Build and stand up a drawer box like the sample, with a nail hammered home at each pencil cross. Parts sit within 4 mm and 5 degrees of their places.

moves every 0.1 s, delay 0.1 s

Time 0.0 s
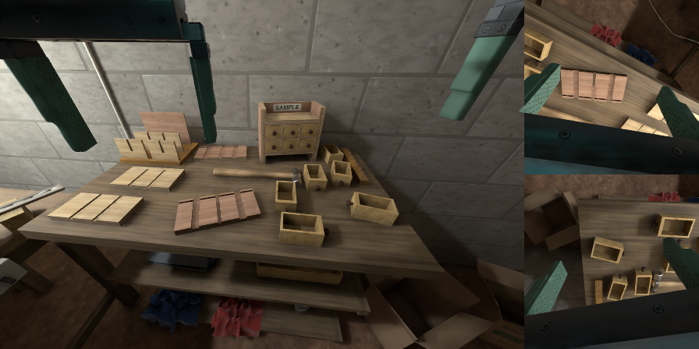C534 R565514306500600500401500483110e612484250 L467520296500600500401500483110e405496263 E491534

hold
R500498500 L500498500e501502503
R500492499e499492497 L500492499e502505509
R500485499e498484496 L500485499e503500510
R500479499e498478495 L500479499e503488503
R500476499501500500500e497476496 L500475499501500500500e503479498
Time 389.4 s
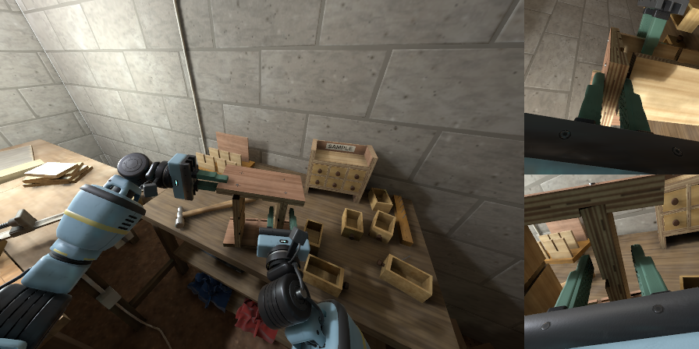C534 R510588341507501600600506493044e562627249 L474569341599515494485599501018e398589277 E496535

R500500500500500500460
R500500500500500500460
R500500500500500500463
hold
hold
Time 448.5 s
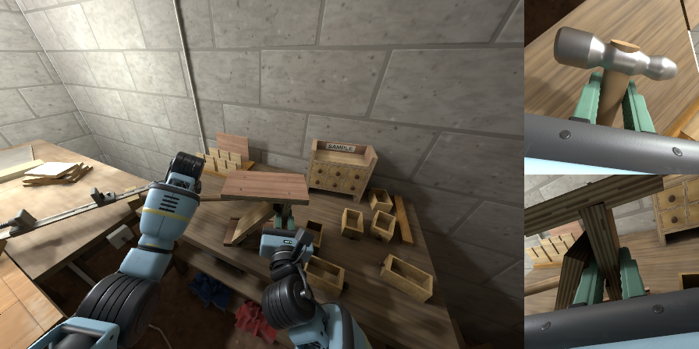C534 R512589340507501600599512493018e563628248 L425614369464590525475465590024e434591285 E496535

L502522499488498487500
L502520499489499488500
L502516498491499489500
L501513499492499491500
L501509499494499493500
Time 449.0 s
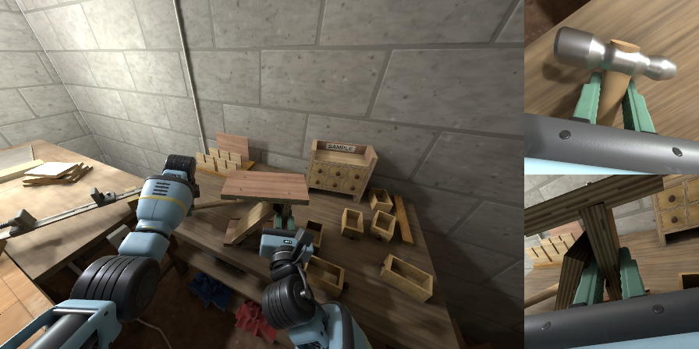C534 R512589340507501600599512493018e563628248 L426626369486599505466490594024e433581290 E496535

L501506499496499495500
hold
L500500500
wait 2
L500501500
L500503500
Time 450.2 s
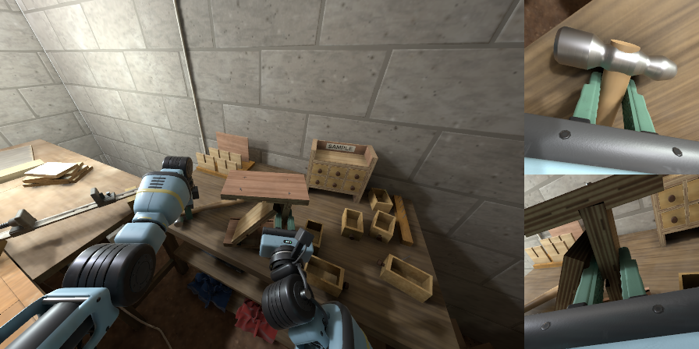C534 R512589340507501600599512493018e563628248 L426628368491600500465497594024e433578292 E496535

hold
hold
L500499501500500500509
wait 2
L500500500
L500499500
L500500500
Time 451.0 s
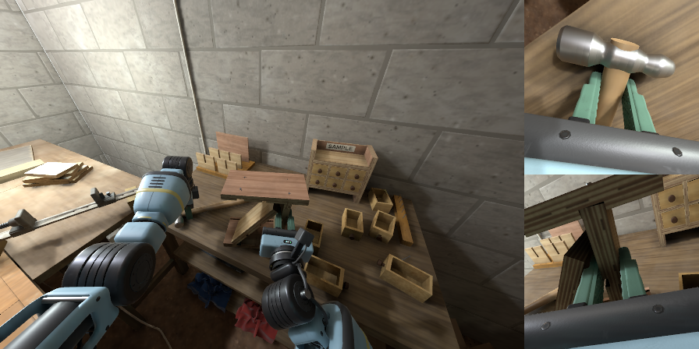C534 R512589340507501600599512493018e563628248 L426628369492600500465497594025e433578292 E496535

L500499500
hold
L500500500500500500519
hold
hold
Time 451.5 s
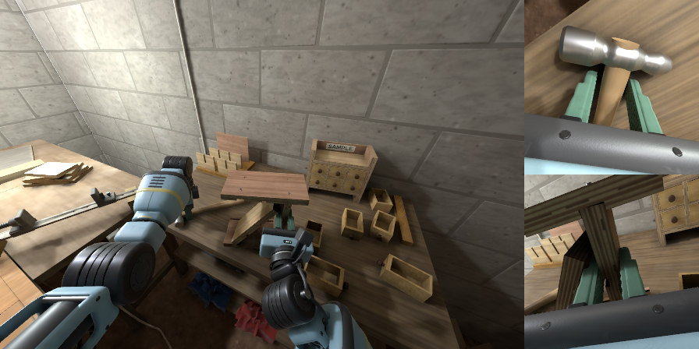C534 R512589340507501600599512493018e563628248 L426628369492600500465497594044e433578292 E496535

L500501500
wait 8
L500501500
hold
hold
L500492500
L501480500
L503467500
L504460500500500499500
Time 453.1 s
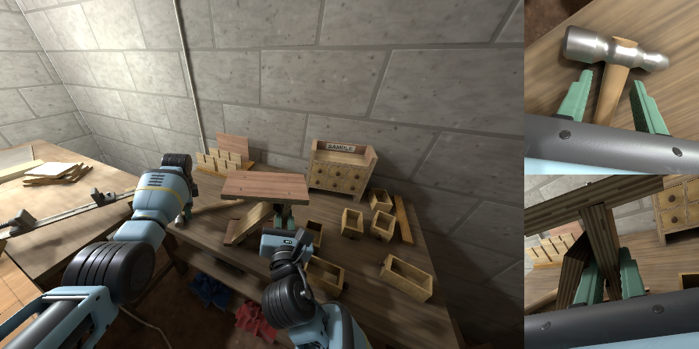C534 R512589340507501600599512493018e563628248 L426622369492600500465497594044e433576292 E496535

L507458500502497494500
L509462500504493489500
L510468499506491486500
L511472499506491485500
L510479499504493488500
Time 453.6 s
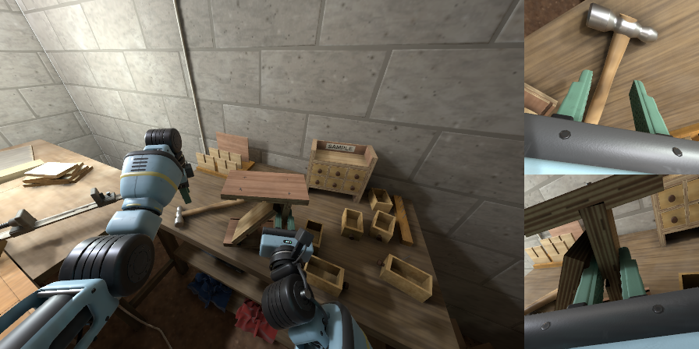C534 R512589340507501600599512493018e563628248 L431602368508599507455497589044e433575293 E496535

L508483500503494490500
L507484500503495490500e484501499
L508483498502494489500e471502498
L509479496501493486500e474501498
L512476494500493483500e479500498
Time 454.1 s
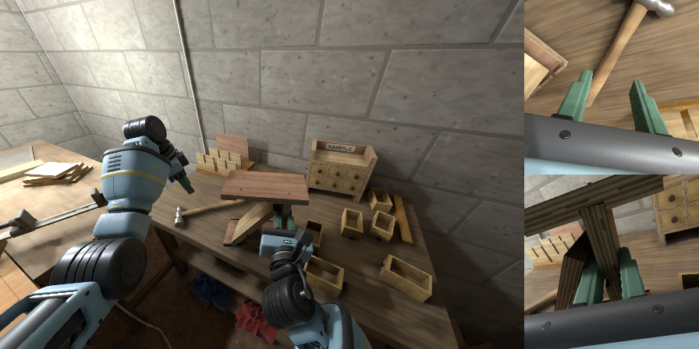C534 R512589340507501600599512493018e563628248 L435592368526595515444502583044e425576292 E496535

L513472492499493482500e480499498
L512473489497494482500e480499497
L511473486495495483500e480498497
L510473484493495483500e482499496
L510474483493496482500e486501496
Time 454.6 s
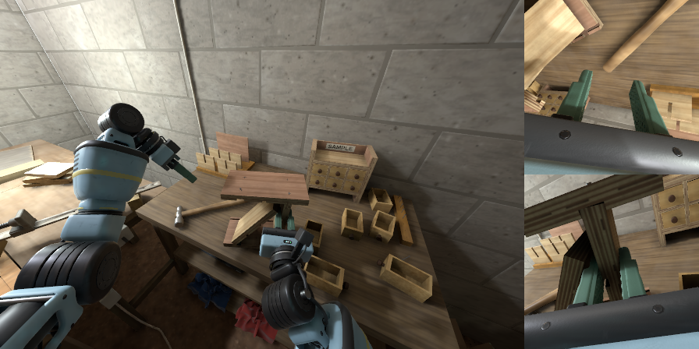C534 R512588340507501600599512493018e563628248 L442578362553583516439525575044e415575290 E496535

L511484482492496483500e489509493
L512499482492497483500e489519489
L512515482491497483500e488527484
L512524484490497483500e488530481
L512520488489497484500e488523483
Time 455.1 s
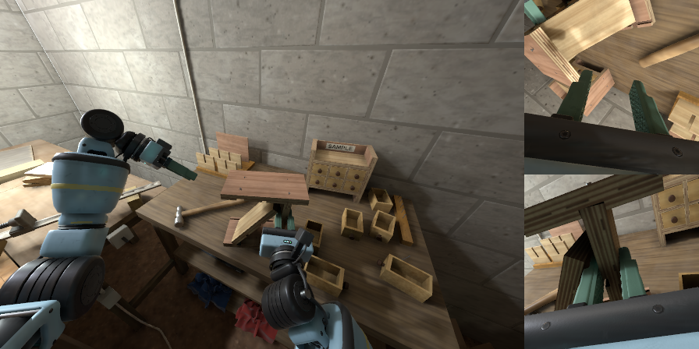C534 R512589340507501600599512493018e563628248 L448576352576565509446554565044e409586283 E496535

L511507493488497485500e489511490
L509493497488497486500e490500495
L508487499488497486500e492497498
L507485500488497487500e498499500
L507485500487497487500
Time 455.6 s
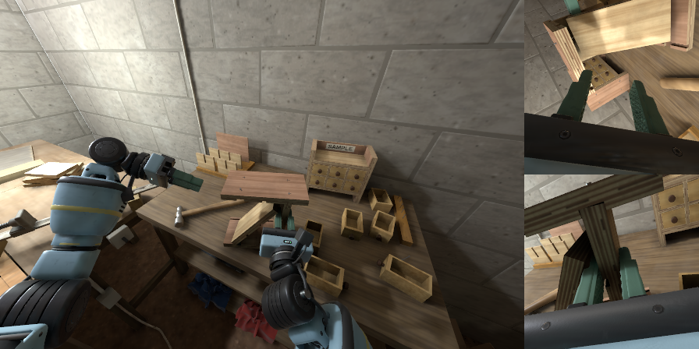C534 R512589340507501600599512493018e563628248 L454576350590543503461579547044e404588280 E496535

L507488498486497487500
L506493495486498488500
L504498493485500489500
L504501492485501489500
L504503491485501489500
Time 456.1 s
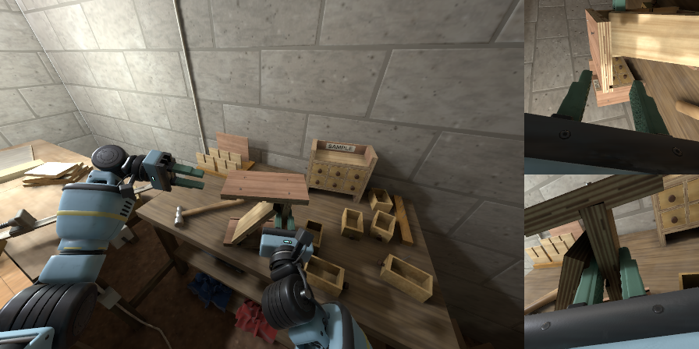C534 R512588340507501600599512493018e563628248 L457572347598522497479595522044e408593279 E496535

L503503491486501489500
L508502492488501491500
L517502493490501493500
L522502495494500496500
L520501498
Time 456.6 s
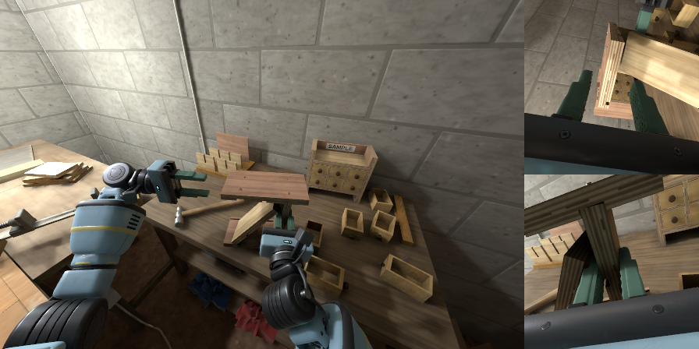C534 R512588340507501600599512493018e563628248 L463573343600504493496600500044e413600275 E496535

L514501499
L506501500
L502501500
hold
hold
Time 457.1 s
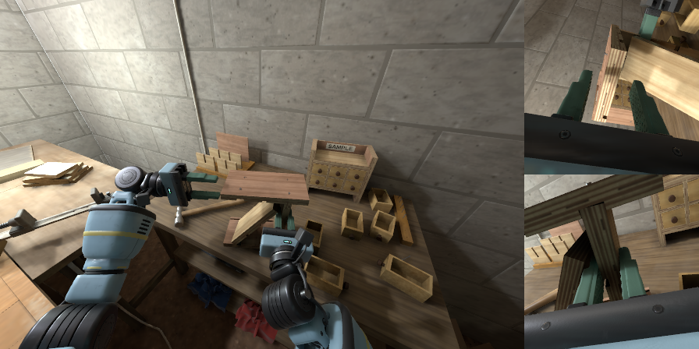C534 R512588340507501600599512493018e563628248 L468573342600504494496600499044e415601275 E496535

L507500499
L514500499
L516500499
L513501499
L510501499500500499500
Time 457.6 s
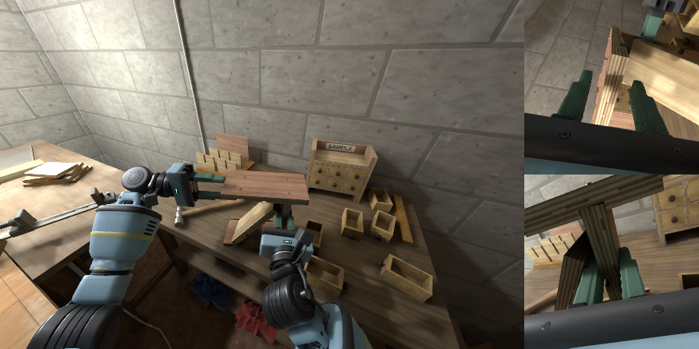C534 R512588340507501600599512493018e563628248 L474573342600504493496600499044e418602275 E496535

L508501499
hold
L501500500
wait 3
L500500500500500500460
L500500500500500500460
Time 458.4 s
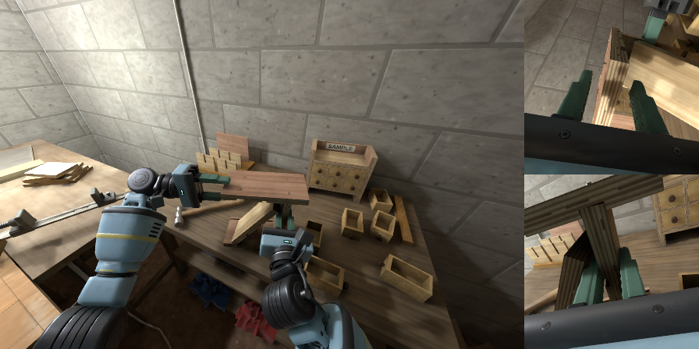C534 R512588340507501600599512493018e563628248 L476573342600503493497600499044e419602275 E496535

L500500500500500500460
L500500500500500500473
hold
hold
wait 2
R500500500500500500510
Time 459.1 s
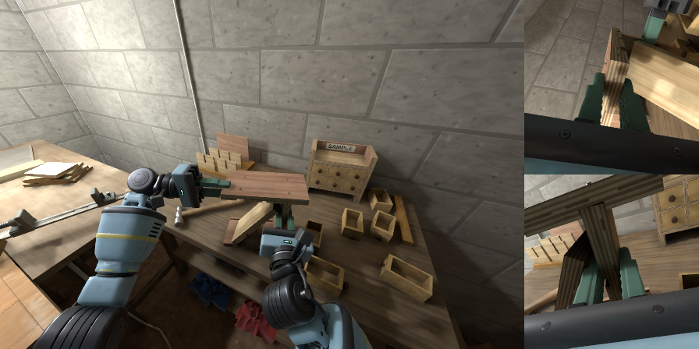C534 R512588340507501600599512493018e563628248 L476573342600503493497600500018e419602275 E496535

R500500500500500500508
hold
hold
L500500500500500500500
hold
R500502500
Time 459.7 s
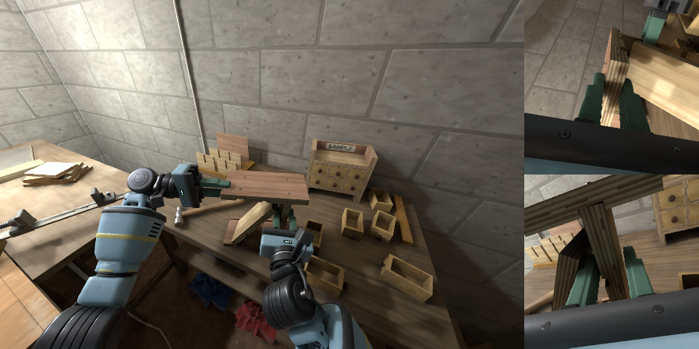C534 R512589340507501600599512493026e563628248 L476573341600503493497600500018e419602275 E496535

R499506500
R499509500
R499509500
R498509498
R498508494
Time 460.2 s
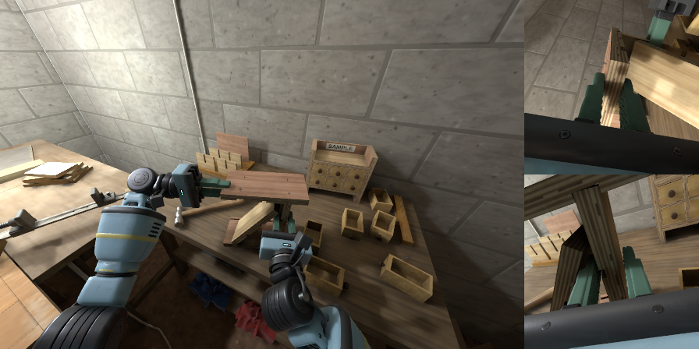C534 R511592340507501600599512493026e564628246 L476573341600503493497600500018e419602275 E496535

R498506491
R499504488
R499502487
R499502486
R499501487
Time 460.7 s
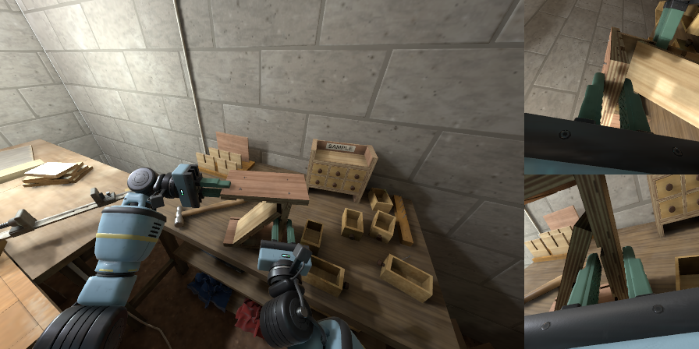C534 R511595335507501600599512493026e564629241 L476573341600503493497600500018e419602275 E496535

R499501487
R497501488500500502500
R494502491500501504500
R492502494500501506500
R490502498500502508500
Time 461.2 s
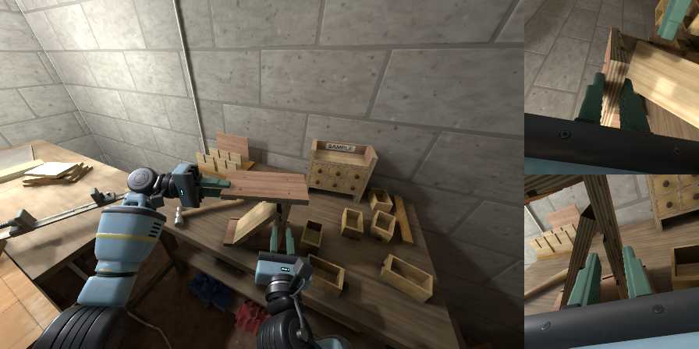C534 R509595329508501600598516492026e562630236 L476573341600503493497600500018e419602275 E496535

R489502500500502509500
R489501500501502509500
R489501500501502509500
R489502500500501509500
R489502500500501509500
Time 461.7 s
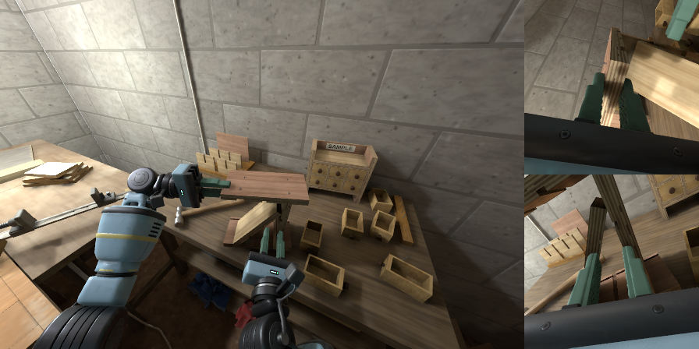C534 R503596328511502599594532489026e554630235 L476573341600503493497600500018e419602275 E496535

R489501500500502509500
R489502500500502509500
R489502500501501509500
R489502500501501509500
R489501500500502509500
